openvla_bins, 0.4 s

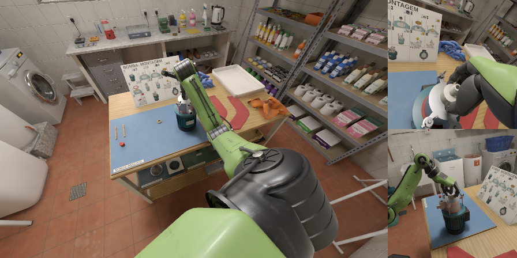R -48 -186 707, -14 57 81, 28 -76 59, 31, tips 12 24 124, 25 69 126, 6 72 125, -10 42 56. Base. Head -38 52. Camera 712, 0 -62 -79

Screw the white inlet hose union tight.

128 128 128 136 127 160 44 129 128 128 128 128 128 128 127 128 128 129 127 128 128 128 128 128
